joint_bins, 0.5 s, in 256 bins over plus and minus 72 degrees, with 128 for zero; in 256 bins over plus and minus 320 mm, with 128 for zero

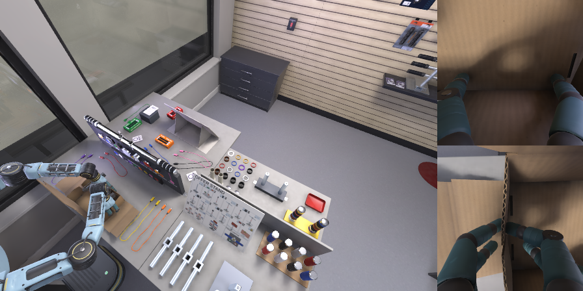R joints 63 29 -78 82 76 -92 -39, 466 -129 821, -19 0 -98, 1 100 0, 0, tips 19 -13 131, 19 -1 120, -19 28 131, -19 -28 131. L joints 73 7 -95 53 80 -75 -42, 546 42 794, 0 0 -100, 0 100 0, 112, tips 18 66 131, 19 -67 131, -19 -66 132, -19 66 132. Torso joints 694. Base. Camera 481 -838 1930, 53 31 -79, 53 -85 3

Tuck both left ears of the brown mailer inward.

128 128 128 128 128 128 128 0 128 122 132 128 128 128 128 123 127 128 133 128 128 128 128 128 128 128 128 231 128 128 128 128 128 128 128 128 128 128 128 128 128 128 128 128
